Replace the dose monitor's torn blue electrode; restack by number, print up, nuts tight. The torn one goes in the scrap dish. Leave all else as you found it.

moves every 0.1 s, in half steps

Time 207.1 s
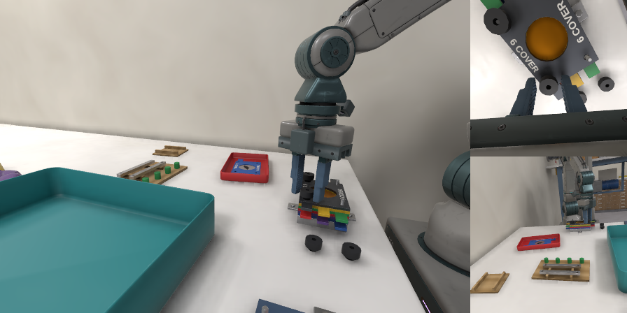C516 R534545343500600500573500432033e612445348

R500500500498386499500
R500500500498384499500
R500500500500384500500
R500500500500386500500
R500500500498386499500
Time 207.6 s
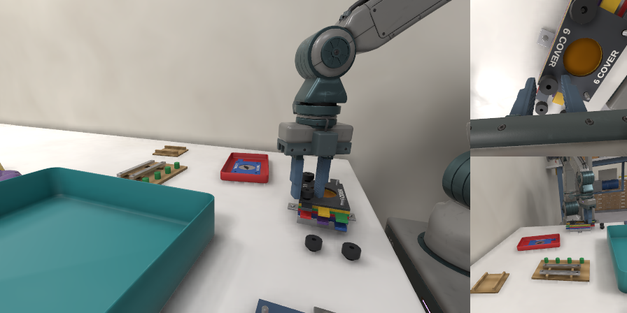C516 R534545343500600501597500524033e612445348

R500500500498386499500
R500500500498386499500
R500500500499386502500
R500500500499384502500
R500500500500384500500
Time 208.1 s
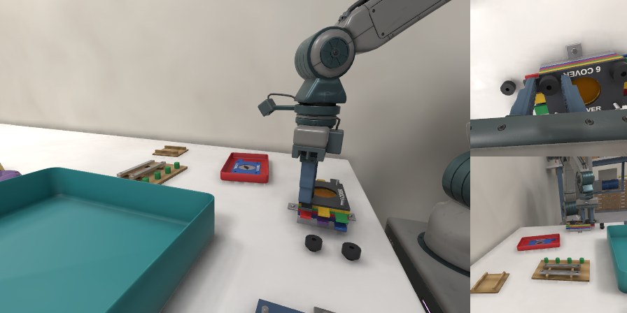C516 R534545343500600500533500594033e612445349

R500498500500386500500
R500500500498386499500
R502500501498386499500
R500500500500384500500
R500500500500384500500
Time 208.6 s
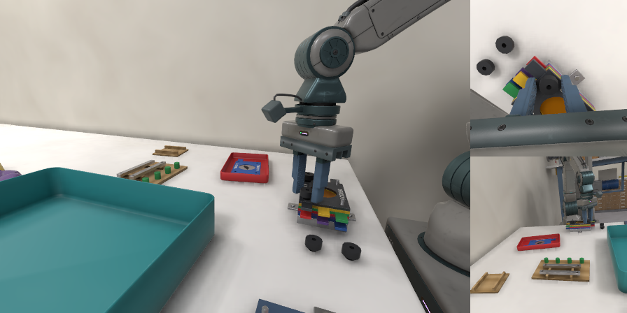C516 R534545343500600500439500579033e612445349

R500500500500386500500
R500500500500386500500
R500500500500386500500
R502500501498384499500
R500500500498386499500
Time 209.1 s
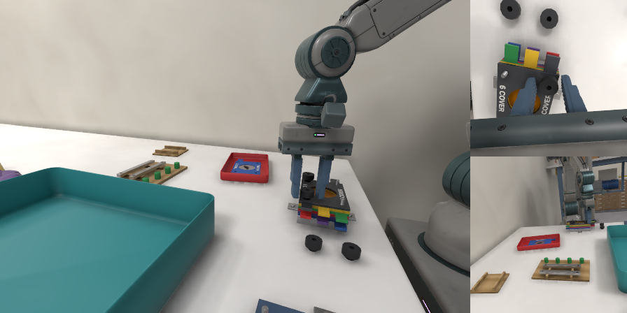C516 R534545343500600500400500492033e612445349

R500500500497386500500
R500500500499386502500
R500500500500388500500
R500500500500404500500
R500500500500428500483
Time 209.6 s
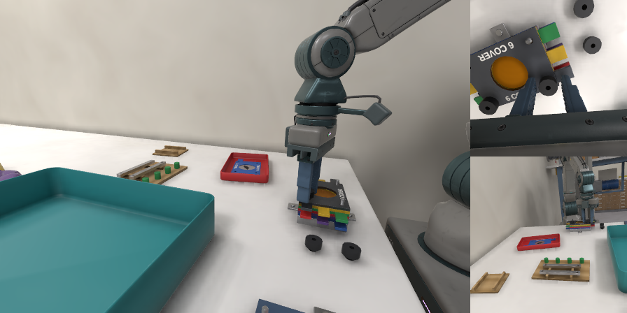C516 R534545343500600500448500415033e612445349

R502498501500482500500
R500498500500536500500
R500498500500580500500
R500498500502602501500
R500498500502612501504
